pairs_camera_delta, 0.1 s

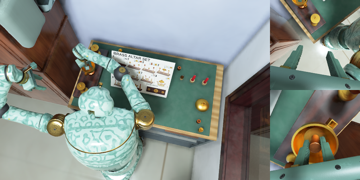R -331 -166 1457, 3 35 94, -81 56 -19, 26. L -512 -36 1129, 30 19 93, 45 84 -31, 58. Base. Camera 1444, -2 -35 -94

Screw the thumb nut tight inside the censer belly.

R: position x=-1 y=-2 z=-1 rotation rx=+0.3 ry=+4.3 rz=+11.4 grip=-6 | L: position x=+0 y=+0 z=+0 | base forward=+0 left=+0 turn_left=+0.0
